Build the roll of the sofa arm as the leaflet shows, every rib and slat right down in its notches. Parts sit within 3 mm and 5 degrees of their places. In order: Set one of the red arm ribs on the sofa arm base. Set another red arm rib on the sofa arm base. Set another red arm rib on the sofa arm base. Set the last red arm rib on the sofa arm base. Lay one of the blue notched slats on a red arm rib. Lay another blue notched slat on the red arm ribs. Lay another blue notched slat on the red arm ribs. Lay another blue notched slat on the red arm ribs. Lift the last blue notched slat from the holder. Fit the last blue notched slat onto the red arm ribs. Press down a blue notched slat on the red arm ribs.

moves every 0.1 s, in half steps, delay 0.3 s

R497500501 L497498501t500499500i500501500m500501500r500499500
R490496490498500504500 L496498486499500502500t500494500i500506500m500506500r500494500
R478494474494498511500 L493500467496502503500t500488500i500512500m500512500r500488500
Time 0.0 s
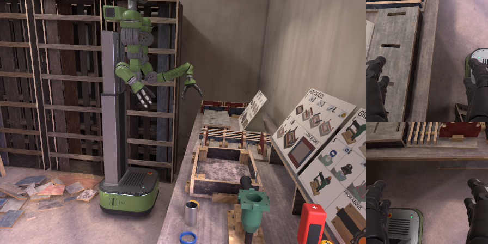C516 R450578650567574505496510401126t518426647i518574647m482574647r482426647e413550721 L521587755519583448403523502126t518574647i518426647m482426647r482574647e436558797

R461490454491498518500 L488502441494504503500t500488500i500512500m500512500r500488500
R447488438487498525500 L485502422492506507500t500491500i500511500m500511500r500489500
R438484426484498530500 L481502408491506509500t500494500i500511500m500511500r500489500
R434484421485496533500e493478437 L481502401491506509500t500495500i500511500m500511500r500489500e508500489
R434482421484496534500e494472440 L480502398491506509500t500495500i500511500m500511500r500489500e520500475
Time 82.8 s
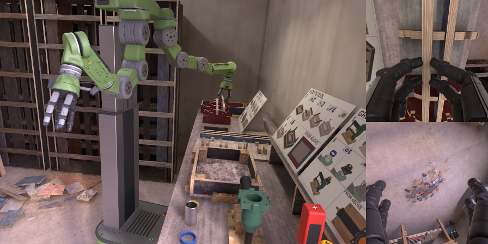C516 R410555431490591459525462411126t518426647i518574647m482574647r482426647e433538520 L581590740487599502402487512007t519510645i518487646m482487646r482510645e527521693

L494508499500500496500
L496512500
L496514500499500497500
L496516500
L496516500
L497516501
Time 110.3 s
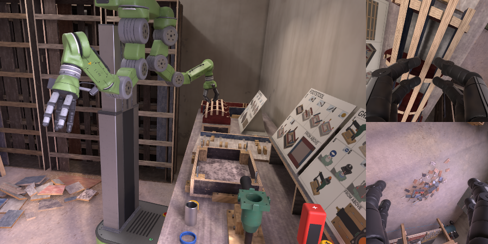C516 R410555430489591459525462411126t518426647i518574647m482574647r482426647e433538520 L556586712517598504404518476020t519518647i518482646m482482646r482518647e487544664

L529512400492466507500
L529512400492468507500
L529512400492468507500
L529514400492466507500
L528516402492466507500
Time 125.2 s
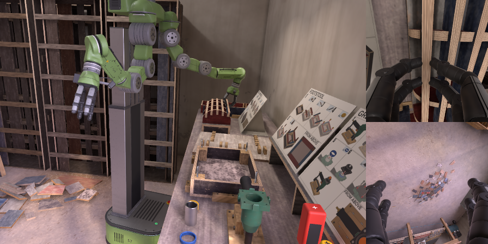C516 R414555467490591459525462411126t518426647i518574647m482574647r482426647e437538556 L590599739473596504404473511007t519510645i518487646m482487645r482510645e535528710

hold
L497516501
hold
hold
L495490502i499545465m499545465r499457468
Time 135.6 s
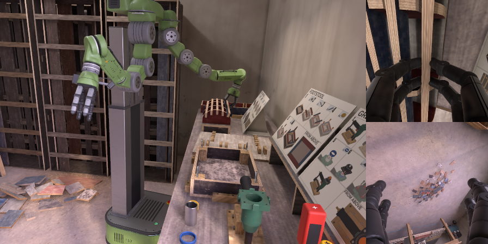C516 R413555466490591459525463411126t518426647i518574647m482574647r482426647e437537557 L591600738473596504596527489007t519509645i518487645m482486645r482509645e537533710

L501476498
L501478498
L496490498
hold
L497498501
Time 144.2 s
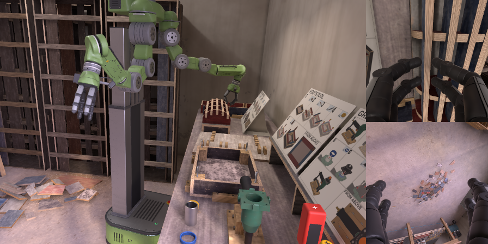C516 R414555467490591459525462411126t518426647i518574647m482574647r482426647e437537556 L592591738476597504404476511015t519515645i518484646m482484646r482516646e534522709

Lr500501500
hold
hold
L497494489495494497500t500506500i500494500m500495500r500506500
L495488475491488495500t500511500i500489500m500489500r500511500
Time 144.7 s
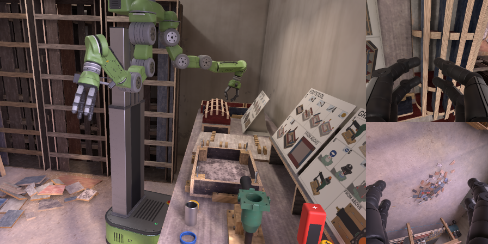C516 R414555467490591459525462411126t518426647i518574647m482574647r482426647e437537556 L592585737476597504404475511020t519518646i518482647m482482647r482518646e535518709

L495482463486482492500t500516500i500484500m500484500r500516500e480498496
L492480455483478489500t500517500i500482500m500482500r500518500e473504495
L494478449480476487500t500518500i500481500m500481500r500519500
L493478446478474486500t500514500i500484500m500484500r500515500
L493478446477472488500t500509500r500510500
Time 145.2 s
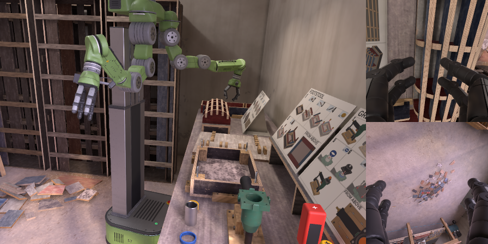C516 R414555467490591459525462411126t518426647i518574647m482574647r482426647e437537556 L592583731480598495402481503045t519531647i518470647m482470647r482530647e533517709

L493476446477472488500
L494476444477472488500
L492476443477474488500
L492476443477474488500
L494476444478472486500e452518483
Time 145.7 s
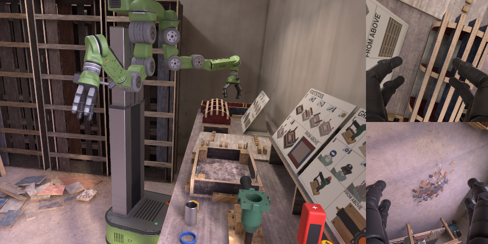C516 R414555467490591459525462411126t518426647i518574647m482574647r482426647e437537557 L592577716497597474402492481080t519548647i518452647m482452647r482547647e522517706

L494478444478472486500
L494478444477474488500
L494478449479476489500
L494484456482480491500
L495486468486484492500
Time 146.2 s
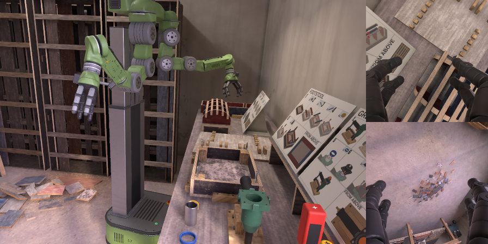C516 R414555466490591459525462411126t518426647i518574647m482574647r482426647e437537556 L591570700518589459409499458080t519548647i518452647m482452647r482548647e509521700

L496490478489490494500
Le493554496
L498498499498498499500
hold
hold
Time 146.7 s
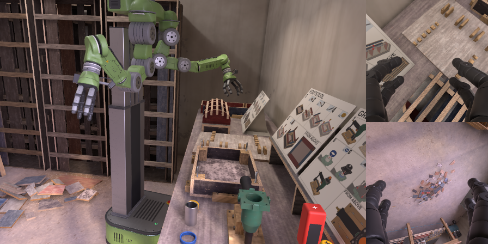C516 R414555466490591459525462411126t518426647i518574647m482574647r482426647e437537556 L591566690531582452416500445080t519548647i518452647m482452647r482548647e499523696

hold
hold
hold
hold
hold
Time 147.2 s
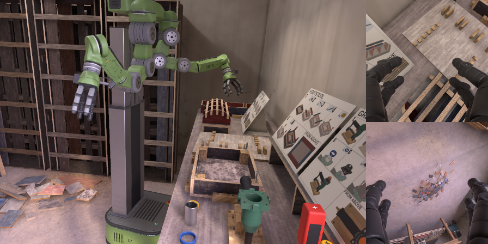C516 R414555466490591459525462411126t518426647i518574647m482574647r482426647e437537556 L591566690532582452417500445080t519548647i518452647m482452647r482548647e499523696

hold
hold
hold
hold
hold
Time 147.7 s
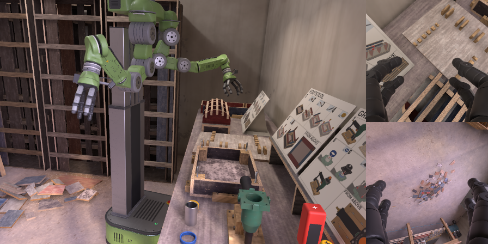C516 R414555466490591459525462411126t518426647i518574647m482574647r482426647e437537556 L591566690532582452417500445080t519548647i518452647m482452647r482548647e499523696

done
